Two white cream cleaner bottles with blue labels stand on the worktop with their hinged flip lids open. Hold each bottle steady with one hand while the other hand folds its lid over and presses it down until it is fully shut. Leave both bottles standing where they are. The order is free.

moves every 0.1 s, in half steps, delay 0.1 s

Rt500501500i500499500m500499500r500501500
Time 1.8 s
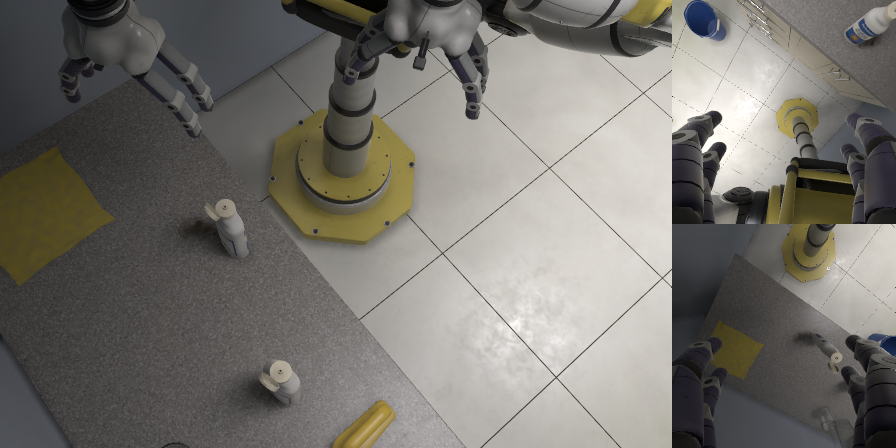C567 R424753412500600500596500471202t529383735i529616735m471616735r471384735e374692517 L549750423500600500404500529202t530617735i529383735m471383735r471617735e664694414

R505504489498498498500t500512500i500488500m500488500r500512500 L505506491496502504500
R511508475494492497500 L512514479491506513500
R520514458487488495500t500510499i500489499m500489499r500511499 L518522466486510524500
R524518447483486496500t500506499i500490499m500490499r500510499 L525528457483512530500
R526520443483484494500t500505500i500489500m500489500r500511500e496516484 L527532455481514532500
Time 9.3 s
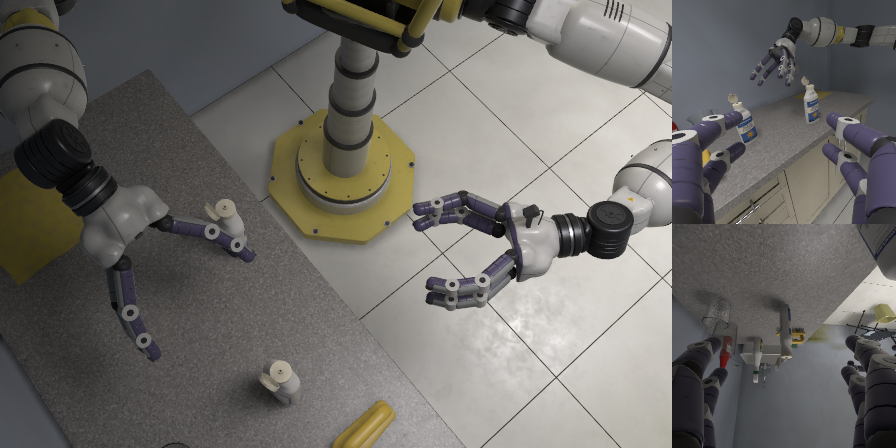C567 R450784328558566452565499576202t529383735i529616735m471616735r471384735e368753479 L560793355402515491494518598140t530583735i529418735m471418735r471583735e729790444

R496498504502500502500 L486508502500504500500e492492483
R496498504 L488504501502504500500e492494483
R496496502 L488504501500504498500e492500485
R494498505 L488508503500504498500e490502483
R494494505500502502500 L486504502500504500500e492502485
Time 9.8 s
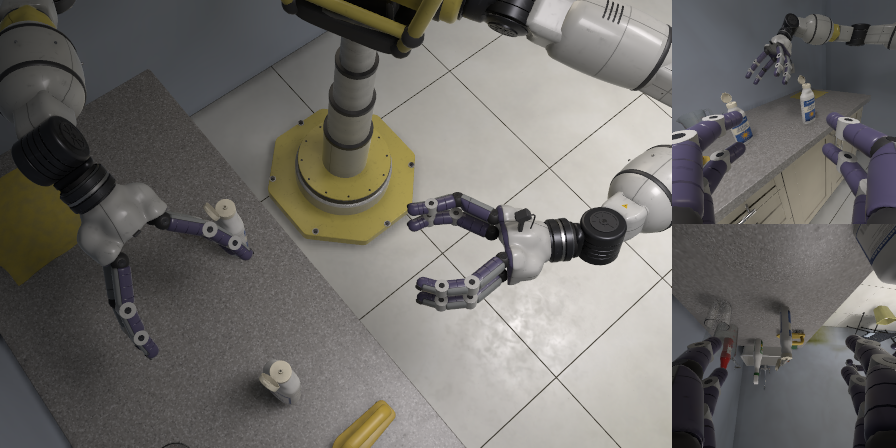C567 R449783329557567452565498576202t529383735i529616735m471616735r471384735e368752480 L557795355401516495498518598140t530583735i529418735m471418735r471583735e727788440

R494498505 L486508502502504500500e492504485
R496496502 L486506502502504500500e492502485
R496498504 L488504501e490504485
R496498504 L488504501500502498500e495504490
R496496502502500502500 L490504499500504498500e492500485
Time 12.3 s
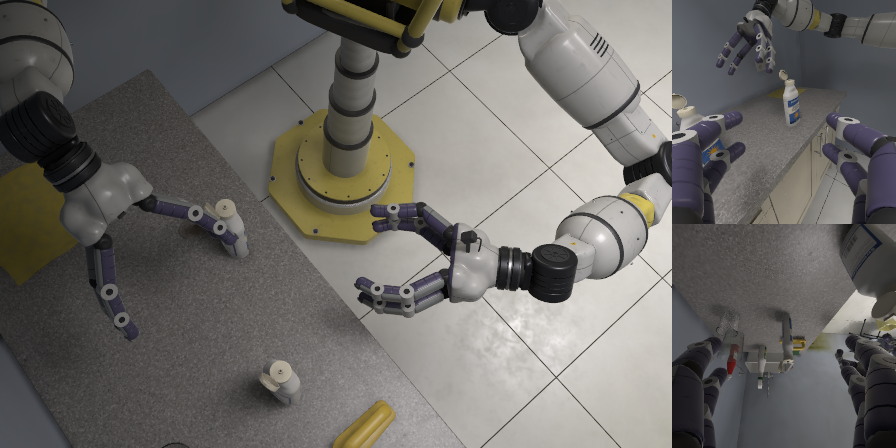C567 R441779336552572454567499574202t529383735i529616735m471616735r471384735e365746484 L533803357404521519522513597140t530583735i529418735m471418735r471583735e701821415

R471480529505504508500e490468521 L399528497505526491500
R469480528505504508500 L395530497505526491500
R467478530507504507500 L391530498505528491500
R465478530507502507500 L387534498505528491500
R465482528507502507500 L391532498503526492500
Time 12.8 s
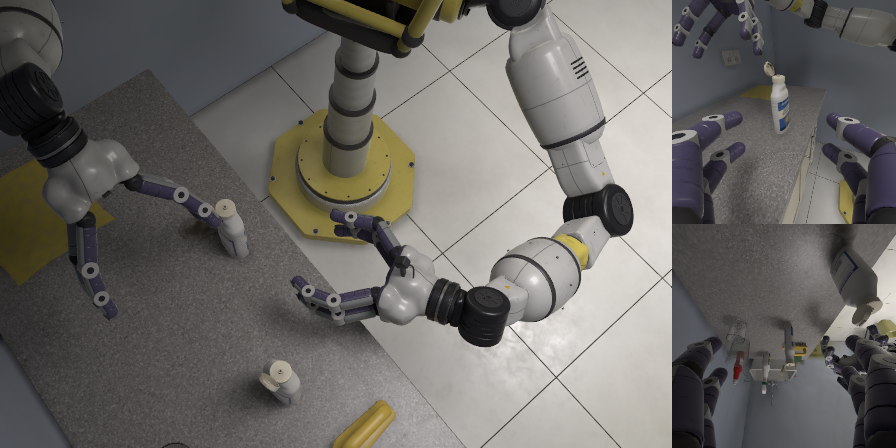C567 R433773344546578456570499572202t529383735i529616735m471616735r471384735e362739489 L507811358414525545548506588140t530583735i529418735m471418735r471583735e666832394

R469480528507502507500e496476519 L391532500503526492500
R472480523505502508500e500472514 L407526500503522492500
R480486518505502506500 L426522500501516494500
R487492511 L460512498499506494500
L486506498
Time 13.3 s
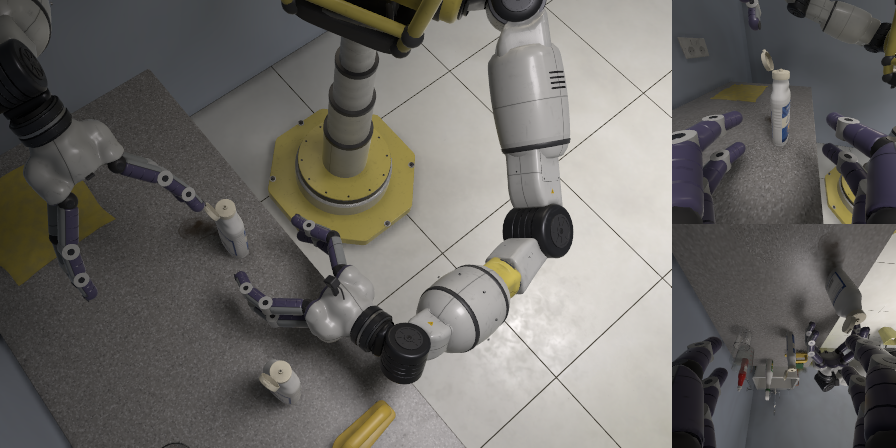C567 R425769350541582459571500570202t529383735i529616735m471616735r471384735e361734493 L484818359428527564566500575140t530583735i529418735m471418735r471583735e630831382

L502500498498496498500
hold
hold
hold
R502506496 L478508517500498500500t500487500i500507500m500507500r500492500
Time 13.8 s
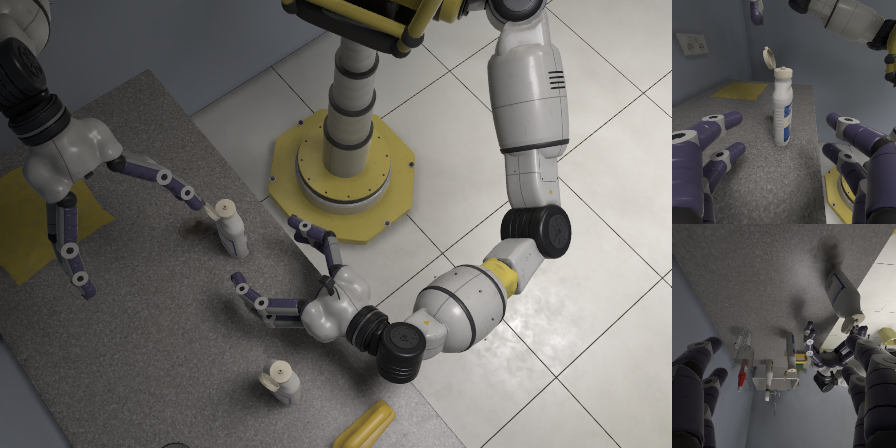C567 R425769350541582459571500570202t529383735i529616735m471616735r471384735e361734494 L483818359428528563565500576140t530583735i529418735m471418735r471583735e628830381

R503514492 L454518535500496502500t500484500i500511500m500511500r500489500
R505522487 L431526552i500511500m500511500r500489500e483524510
R504522485 L428526556t500496500i500511500m500511500r500489500
R506520483 L433520554500498502500i500512500m500512500r500488500
R504522485 L441522547t500499500i500512500m500512500r500488500
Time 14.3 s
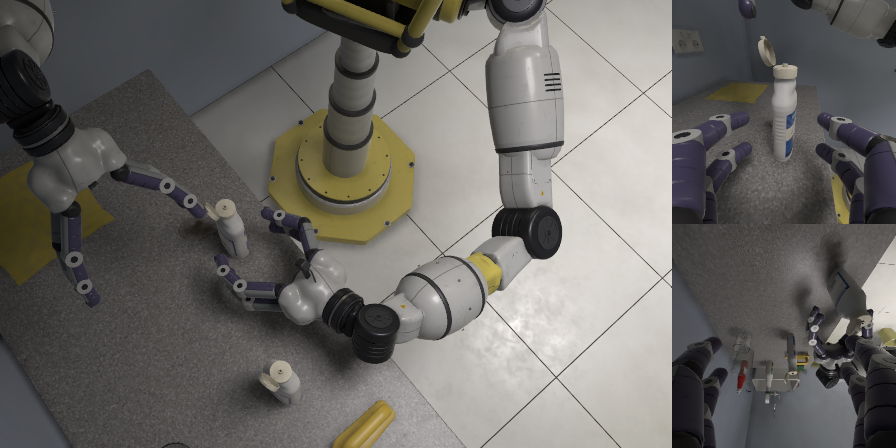C567 R426773348541582460571499571202t529383735i529616735m471616735r471384735e362735492 L470823370427528562565500576111t530568735i529432735m471432735r471568735e624834383

R504524485 L459516533t500490500i500512500m500512500r500488500
R507524487 L470510523t500489500i500512500m500512500r500488500
R507524489e504504496 L485504510500498500500t500488500i500512500m500512500r500488500
R507524491 Lt500488500i500512500m500512500r500488500
R507526493 L502500500t500487500i500513500m500513500r500487500
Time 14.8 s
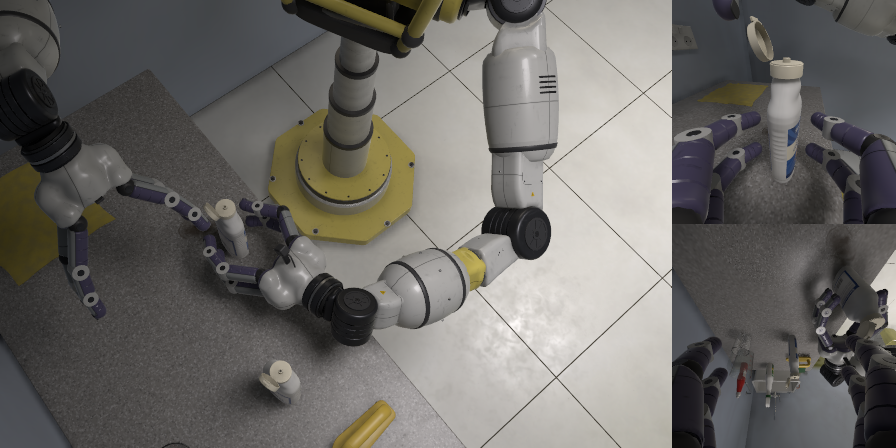C567 R428780344541582460571499571202t529383735i529616735m471616735r471384735e363738489 L462826376426528561564500577079t530555735i529450735m471450735r471550735e620838384

R506526495 Lt500487500i500513500m500513500r500487500
R506526499 Lt500486500i500513500m500513500r500487500
R504526504 Lt500486500i500506500m500506500r500494500
R504522504 Lt500493500i500506500m500506500r500494500
R502516502 Lt500497498i500504498m500505498r500496498
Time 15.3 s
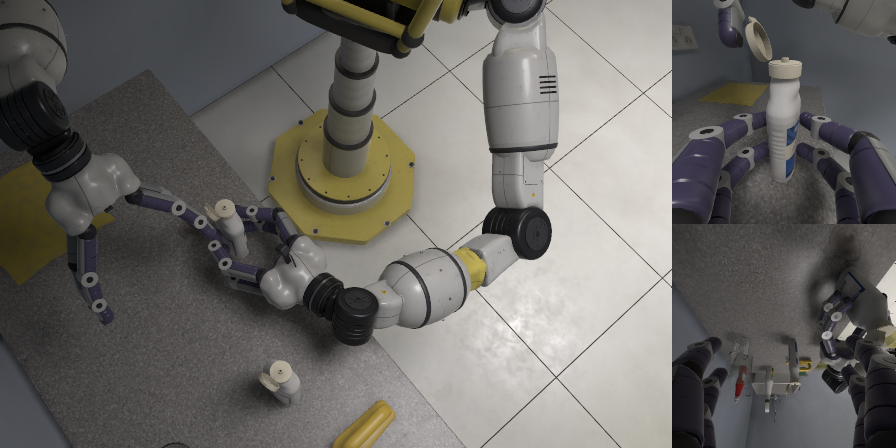C567 R429786344540582459571500570202t529383735i529616735m471616735r471384735e363741489 L462826376426527561564500577044t530535736i529466735m471465735r471534735e620838384

R502508500 Lt500495497i500510497m500511496r500491497
Lt500491496i500514495m500516494r500487495
Lt500489497m500516495r500486496
Lr500486496
R502498502
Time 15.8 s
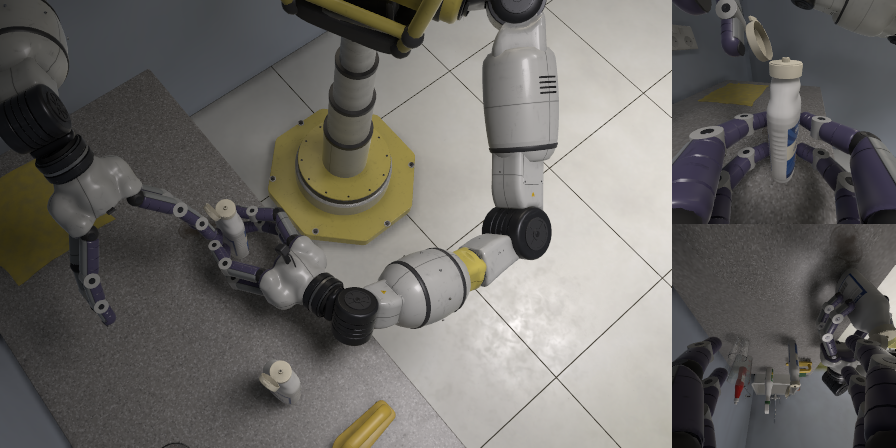C567 R429788344541582459571500570202t529383735i529616735m471616735r471384735e362742489 L462826376426528561564500577041t530535735i529469734m471467734r471533734e620838384

R509496507 Lm500514496
R517490512e499484508
R524486515
R526486517500500502500
R524488519
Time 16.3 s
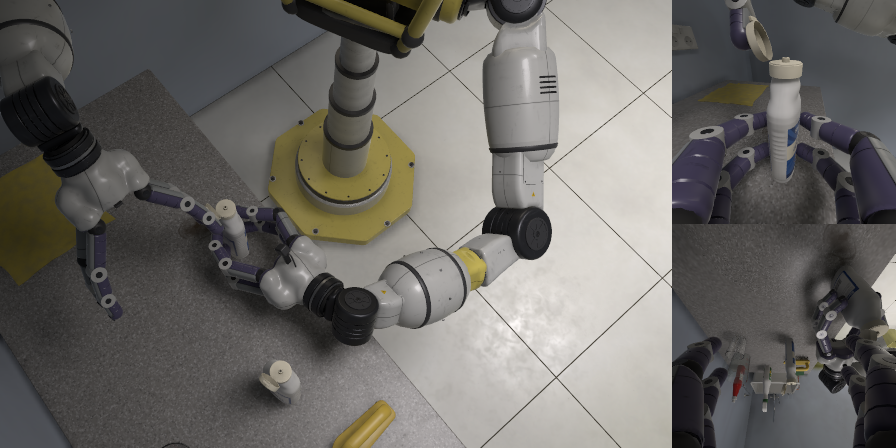C567 R433786346540582459571500570202t529383735i529616735m471616735r471384735e362740490 L462826376426528561564500577041t530535735i529469734m471467734r471533734e620838384

R524488519
R524488519
R524496521i500501500
R524504519
R522510520e493498509
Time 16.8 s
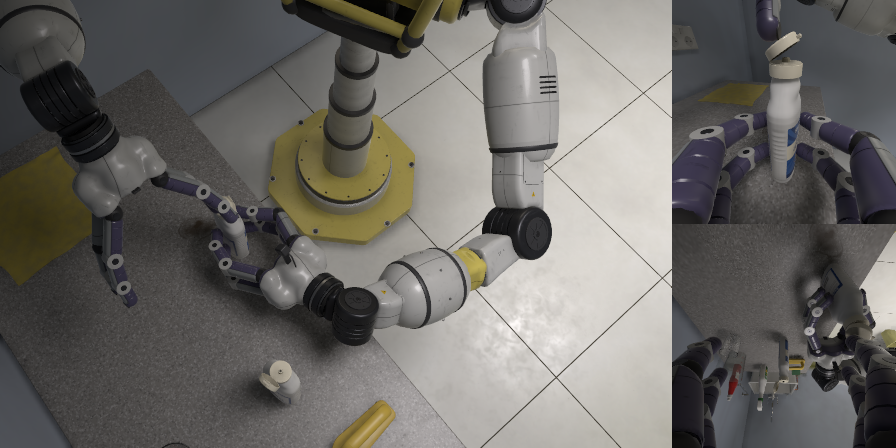C567 R440784351539582459571501570202t529383735i529617734m471616735r471384735e361738492 L462826376426528561564500577041t530535735i529469734m471467734r471533734e620838384

R520512516e495498507
R513514511e494504505
R507516505e496506502
R502514502
R500512500
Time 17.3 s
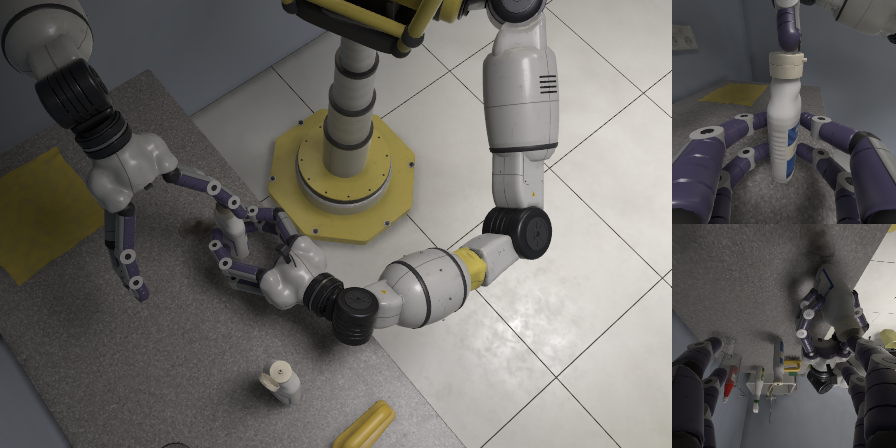C567 R443786354540582459571500570202t529383735i529618734m471616735r471384735e360737493 L462826376426528561564500577041t530536735i529469734m471467734r471533734e620838384

Ri500499500
hold
Ri500498501
R502504500i500498501 Lt500492498i500509498m500511497r500489497
R502490500496500500500 Lt500497499i500503499m500504499r500496499
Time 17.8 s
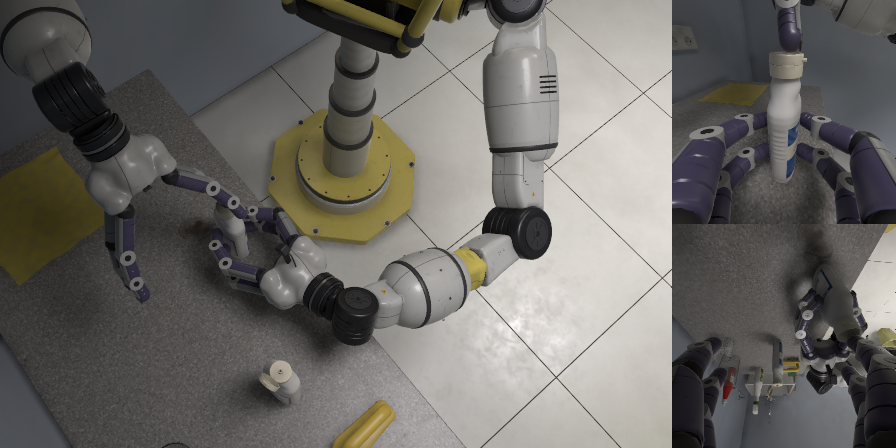C567 R443787354541582461571498570202t529383735i529618734m471616735r471384735e360738493 L462826376426528561564501577041t530536735i529469734m471467734r471533734e620838384

R504472496496500498500i500498501 Lt500501500i500499500m500499500r500501500
R509454489497502494500 Lt500503500i500497500m500497500r500503500
R516446484499504490500i500501500e515484490 L502494500t500505500i500495500m500495500r500505500
R521454476501506488500i500501500 L513474491t500517500i500481500m500483500r500518500
R525460469500506486500 L526448479500498498500t500525500i500471500m500473500r500527500
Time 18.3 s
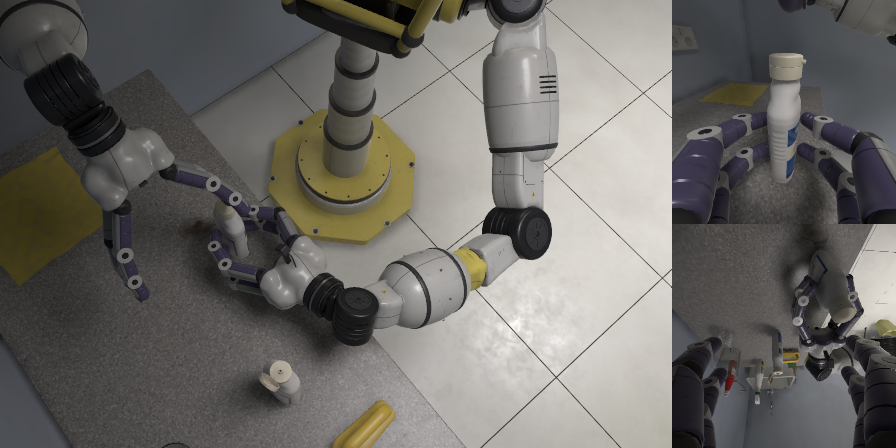C567 R446778352545579459572495569202t529383735i529617735m471616735r471384735e361737492 L462826376426527561564500577051t530541735i529464734m471462734r471538735e620838384

R530466462502506482500 L539424468498498496500t500532499i500464500m500466500r500534500
R534474460502508482500 L544414465497498494500t500529499i500467500m500467500r500532500
R534478458500508482500e521510476 L552414458497496494500
R536480458500508482500e521512476 L559422451495496492500t500508500
R536480458500508480500e519514476 L566434442495496492500
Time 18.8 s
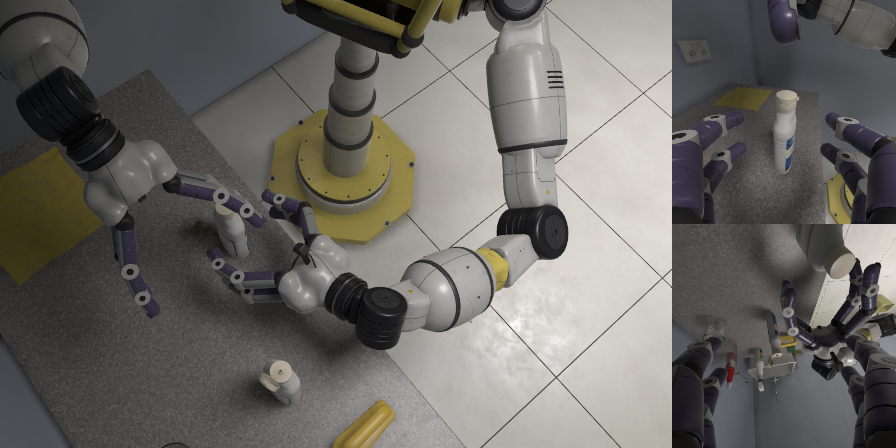C567 R454769342554573458574482564202t529383735i529617735m471616735r471384735e368738484 L473806367425531558561499579137t530582734i529419735m471419735r471581735e625827379

R535484456500508480500e521518474 L571446436495494490500m500499500
R533484456500508480500e520518478 L573464434495494489500
R538482458500508480500 L579470429493492489500
R537480456500508480500 L579478427493492487500
R536484458500508482500 L579480427493492487500e533446492
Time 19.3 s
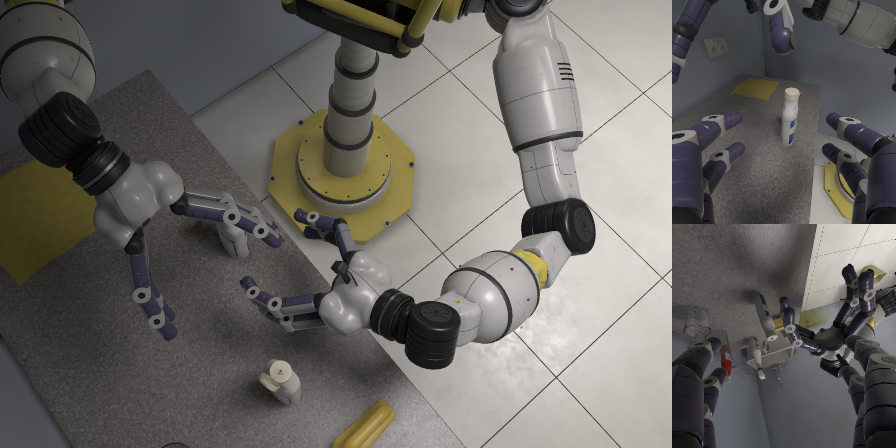C567 R464764330563564456574467559202t529383735i529617735m471616735r471384735e375742477 L492795349425541552556498583139t530583735i529418735m471417735r471582735e634813376

R535484456500508482500 L577482427493492487500
R535482456500508480500 L579480427492490485500
R537482456500508480500e526518479 L574484423490490485500
R535484456500510480500e524514481 L565490416490490485500
R538482458498510482500 L549504410490490483500
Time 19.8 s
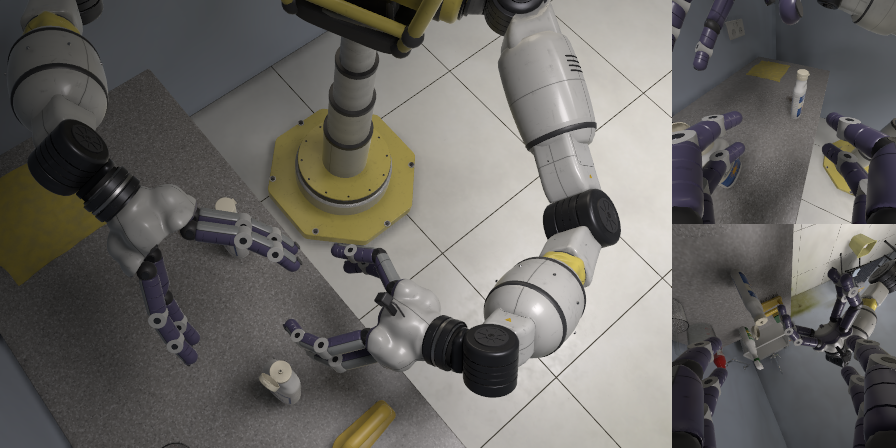C567 R473759319570553453571454554202t529383735i529617735m471616735r471384735e384746468 L512791329426552543549498587140t530583735i529418735m471417735r471582735e641800374

R536484458500510482500 L530518404490488481500
R535482456500508480500 L503532403490488483500
R535484456500508480500 L486542405490488483500
R537484456500510480500e530518481 L473548404488488483500
R536484458500510482500e530512483 L472548409488488483500
